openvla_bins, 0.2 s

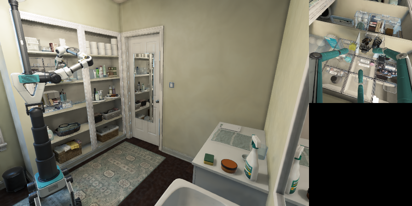R -1229 -445 1888, -48 55 68, -80 4 -60, 80, tips 0 -47 200, 40 23 200, -40 23 200. Base. Camera 703, 0 -97 -26

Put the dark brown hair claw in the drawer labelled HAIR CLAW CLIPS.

129 128 127 128 127 128 118 128 128 128 128 128 128 128 128 128 128 128 128
